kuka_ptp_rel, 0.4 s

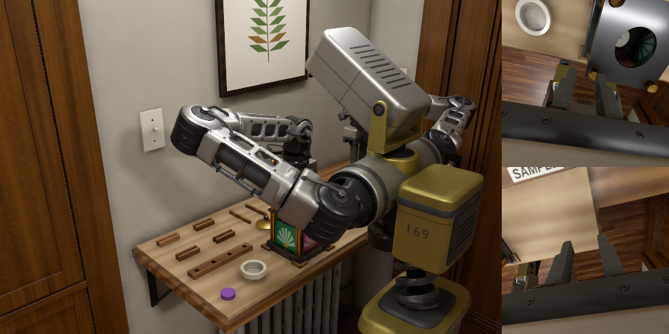R joints 126 82 -111 126 -77 99 -133, 320 -330 182, 0 1 -100, -5 -100 -1, 33. L joints 119 24 -99 128 -67 77 -84, 271 43 179, 0 0 -100, -5 -100 0, 26. Torso joints 418. Base. Camera -369 841 702, 66 -66 -37, -71 -70 -2

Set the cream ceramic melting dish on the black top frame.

R: PTP_REL {A1 -0.05, A2 0.22, A3 -0.06, A4 -0.02, A5 -0.13, A6 -0.05, A7 -0.22}
L: PTP_REL {A1 -3.66, A2 17.18, A3 -6.41, A4 4.17, A5 -8.27, A6 2.38, A7 -12.17}
L: GRIP(89.2)
